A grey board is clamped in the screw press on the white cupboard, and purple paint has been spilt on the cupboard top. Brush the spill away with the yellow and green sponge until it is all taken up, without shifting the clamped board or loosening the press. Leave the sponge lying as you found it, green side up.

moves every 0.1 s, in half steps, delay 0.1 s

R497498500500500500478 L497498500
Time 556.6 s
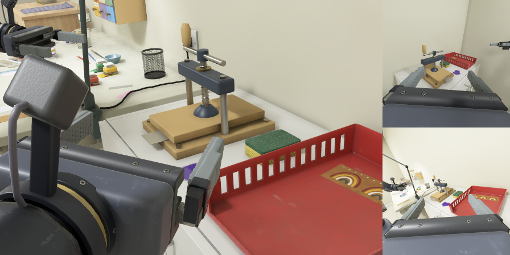C525 R489539328527507596595515472110e418486300 L429548468592507461461501408110e340479465

R503500509499504499500
R508502523497510500500
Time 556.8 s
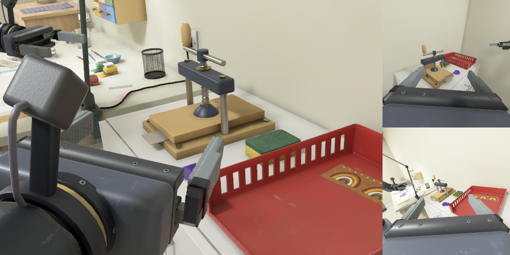C525 R489539328528507596595515472110e418486300 L429548468592507461461501408110e340479465

R515504541496516499500
R522506557492522497500
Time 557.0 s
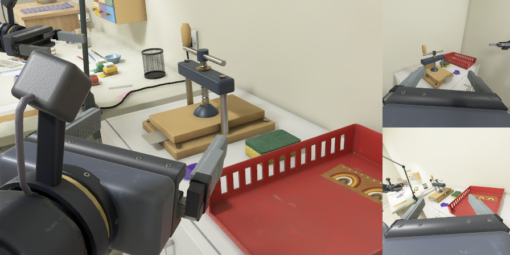C525 R490539331532508594593514467108e418485301 L429548468592507461461501408110e340479465

R530508571486526497500
R537510587482528496500
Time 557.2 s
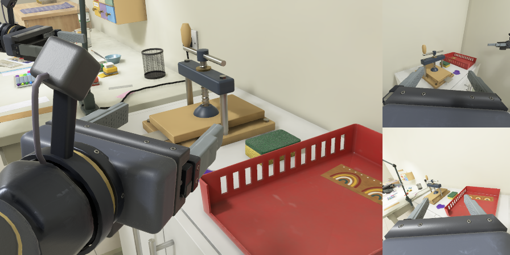C525 R493540338540511591590512459088e415483304 L429548468592507461461501408110e340479465

R540512595479528495500
R538514597476526498500
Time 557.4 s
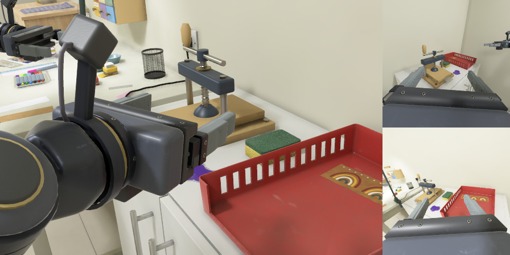C525 R498542348549516585586507449088e412480307 L429548468592507461461501408110e340479465

R537514595475524500500
R537514595475520500500
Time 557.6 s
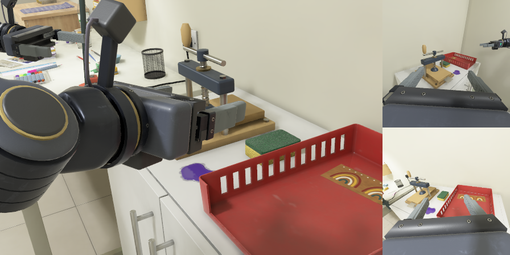C525 R502543358557524579581502441088e410478310 L429548468592507461461501408110e340479465

R535514594477518503500
R535514599477516505500
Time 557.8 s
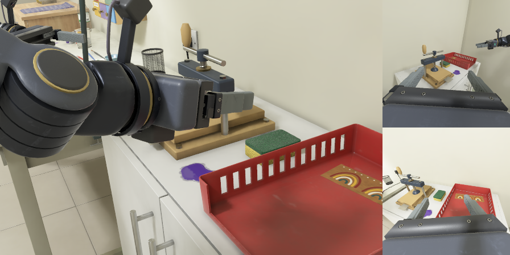C525 R506545368562530572577497436088e410478311 L429548468592507461461501408110e340479464

R533514591477514508500
R530514582479514510500
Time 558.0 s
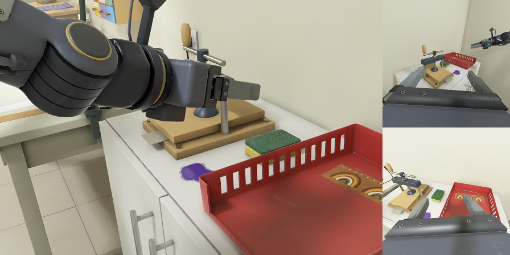C525 R510547378565538566573493432088e413479311 L429548468592507461461501408110e340479464

R529514575481512512500 L499500499
R527520580481512518500e566516539
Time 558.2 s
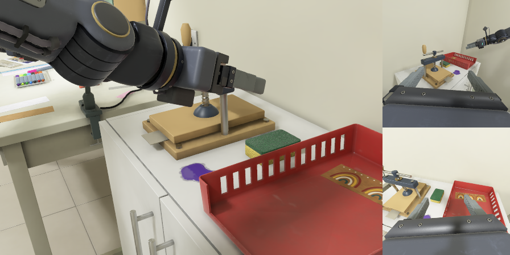C525 R513549387566545560570491429088e419481311 L429548468592507461461501408110e340479464

R534526587480516522500e578522555
R531530587480516525500e584532561
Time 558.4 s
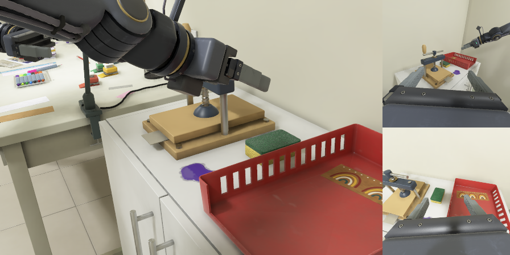C525 R517551396565554553567491427088e426483315 L429548468592507461461501408110e340479465

R532532573481516527500
R526534567481516529500
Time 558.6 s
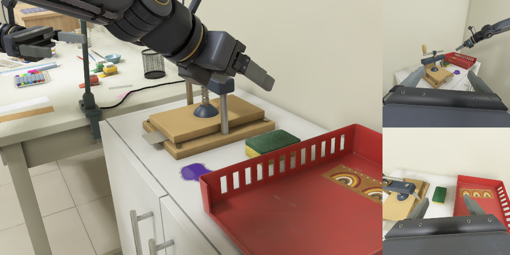C525 R520555404563564545564492423088e435486321 L429548468592507461461501408110e340479465

R525538560483516531500
R522542551484516529500
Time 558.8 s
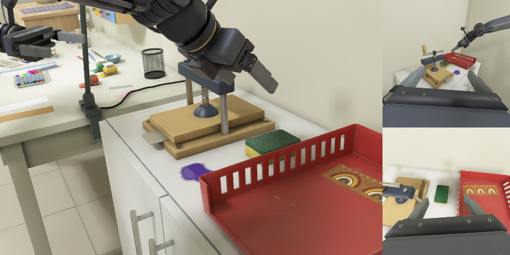C525 R523559412557573537560493420088e443491327 L429548468592507461461501408110e340479464

R521546541485516528500
R516548534488516528500
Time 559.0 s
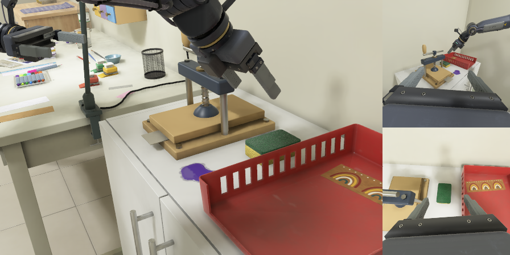C525 R526563417550581529556495417088e451496335 L429548468592507461461501408110e340479464

R514546526490514527500
R511540514491512523500
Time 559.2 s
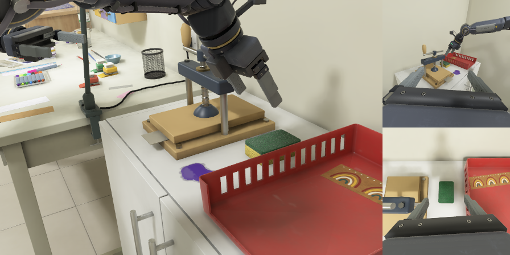C525 R528569421543587523552497414088e456502343 L429548468592507461461501408110e340479464

R508536509493510518500
R506526503494508514500
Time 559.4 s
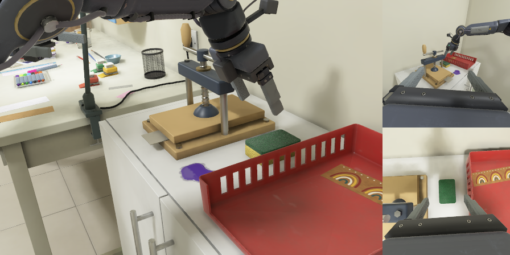C525 R529573422536591519548499412088e459507349 L429548468592507461461501408110e340479464

R504516501497506508500 L499498499
hold
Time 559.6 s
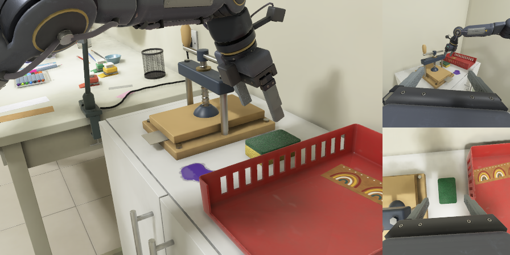C525 R530576423532593516546499411088e461511352 L429548468592507461461501408110e340479464

hold
R499498499500500500500
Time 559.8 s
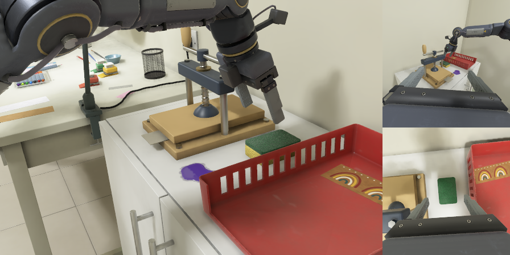C525 R530577423531594515545500411088e462512354 L429548468592507461461501408110e340479464

R499498499
hold
